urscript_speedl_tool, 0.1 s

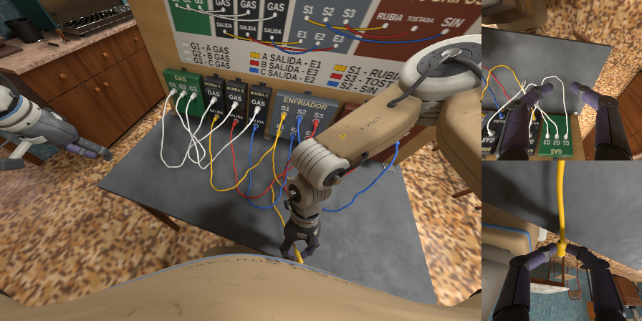R 163 520 46, 9 89 -44, 98 0 20, 10, tips 0 -14 145, 0 12 145. L -361 324 247, 4 98 21, -99 0 17, 27, tips 0 22 146, 0 -22 146. Base. Head 0 54. Camera 564, 0 81 58, 100 0 0

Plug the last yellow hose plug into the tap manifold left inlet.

speedl(in_tool([0.001, 0.176, -0.092, 0.27, 0.02, 0.55]), a=5) # right
rq_move(255) # right
set_thumb([0.000, -0.016, 0.010]) # right
set_index([0.000, 0.021, 0.016]) # right
speedl(in_tool([0.000, 0.000, 0.000, 0.00, 0.00, 0.00]), a=5) # left
rq_move(200) # left
set_thumb([0.000, 0.000, 0.000]) # left
set_index([0.000, 0.000, 0.000]) # left
set_base([0.000, 0.000, 0.00])
set_head([0.00, 0.00])
